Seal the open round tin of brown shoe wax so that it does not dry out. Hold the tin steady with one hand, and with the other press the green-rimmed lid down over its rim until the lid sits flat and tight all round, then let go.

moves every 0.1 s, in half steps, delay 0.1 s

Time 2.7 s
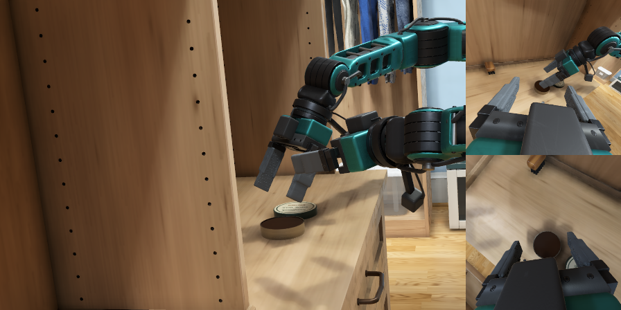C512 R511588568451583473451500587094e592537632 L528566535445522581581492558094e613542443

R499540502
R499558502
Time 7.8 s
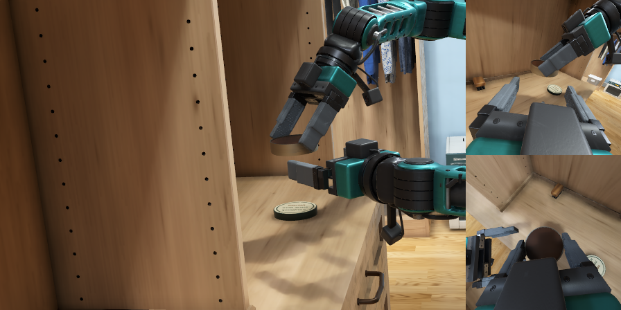C512 R517564552443575468451500587074e593524629 L526570541451500587587501549094e613571450

L468498558
L468500558
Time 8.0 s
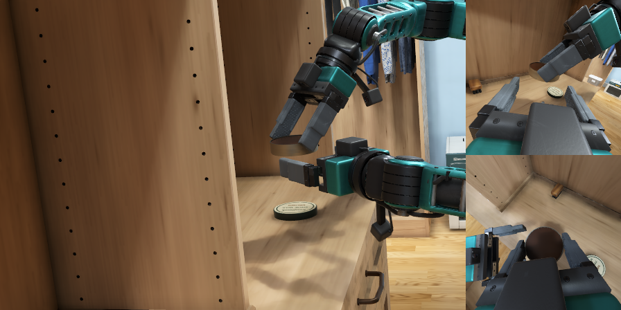C512 R517564552443575468451500587074e593524629 L522570547451500587587500549094e607574454

L473500548
R500500500 L483500531
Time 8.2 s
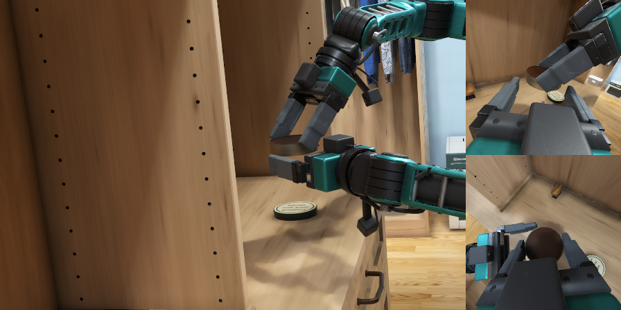C512 R517564552443575468451500587074e593524629 L519570553451500587587500549094e602574457

L491500519
L496500507
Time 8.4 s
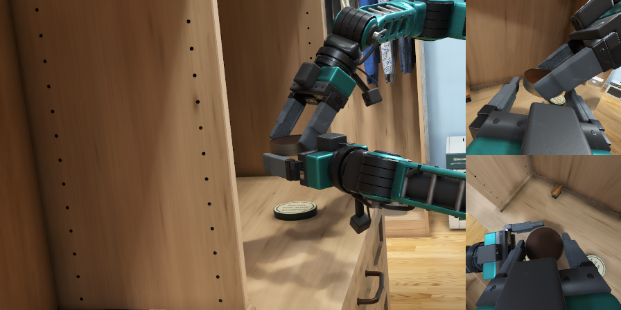C512 R517564552443575468451500587074e593524629 L518570555451500587587500549094e600574458

hold
hold
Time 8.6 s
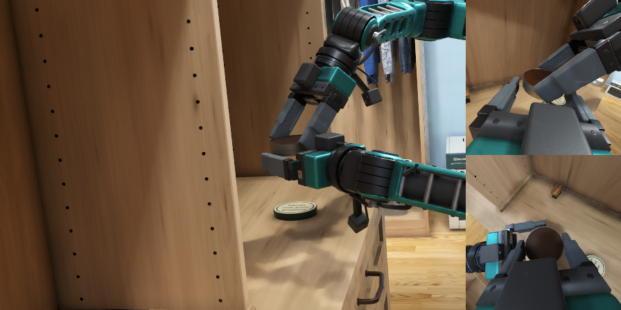C512 R517564552443575468451500587074e593524629 L518570555451500587587500549094e599574458

L500500500500500500466
hold
hold
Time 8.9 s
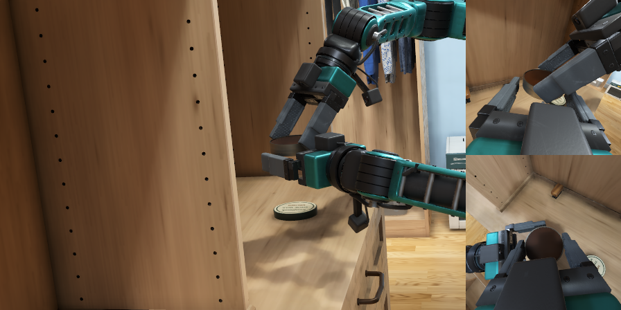C512 R517564552443575468451500587074e593524629 L518570555451500587587500549088e599574458

hold
hold
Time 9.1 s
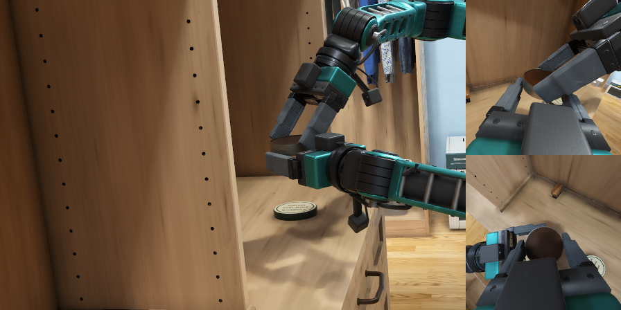C512 R517564552443575468451500587074e593524629 L518570555450500587587500550075e599574458

hold
hold
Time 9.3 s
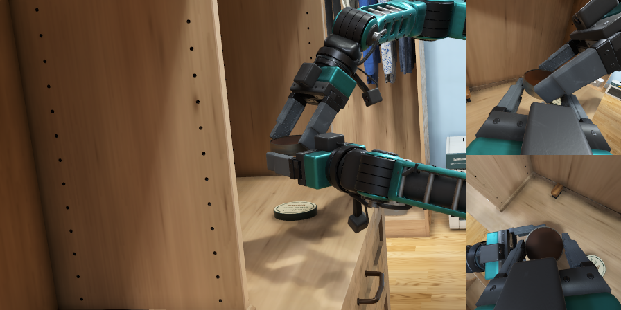C512 R517564552443575468451500587074e593524629 L518570555450500587587500550074e599574458

hold
R500500500500500500520
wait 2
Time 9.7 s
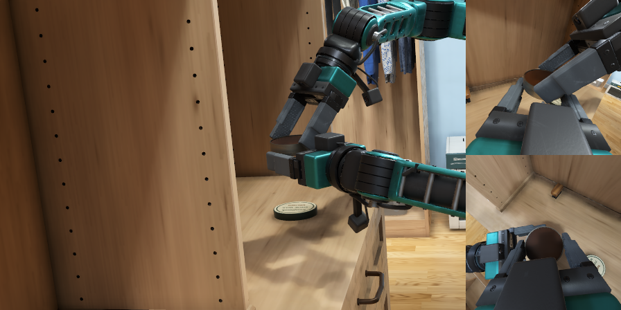C512 R517564552443575468451500587080e593524629 L518570555451500587587500549074e599574458

hold
hold
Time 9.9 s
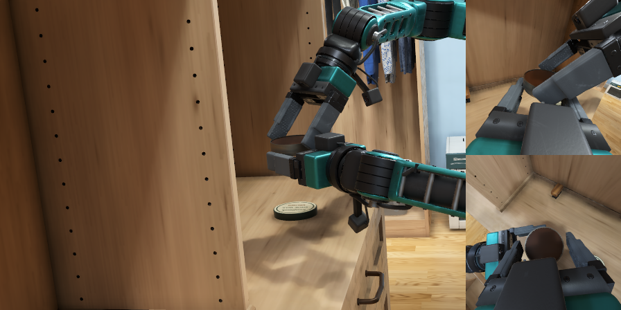C512 R517564552443575468451500587094e593524629 L518570555451500587587500549074e599574458

hold
R500496500
R500486500
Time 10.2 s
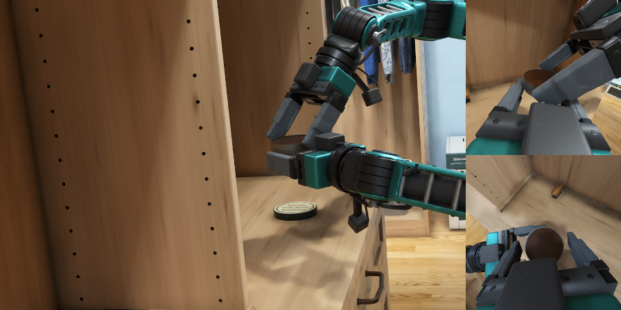C512 R517564552443575468451500587094e593524629 L518570555451500587587500549074e599574458

R501470502
R500456506
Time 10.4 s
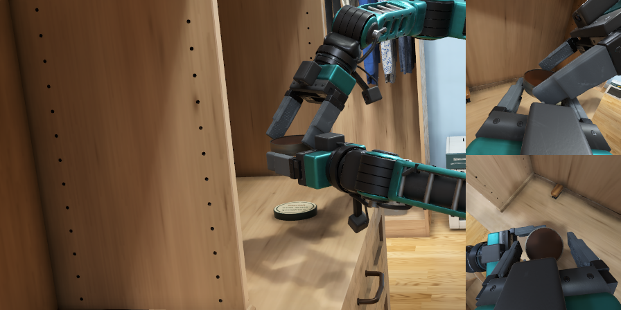C512 R517562552443575468451500587094e593523629 L518570555451500587587500549074e599574458

R500458525499500498500
R501470549501500496500
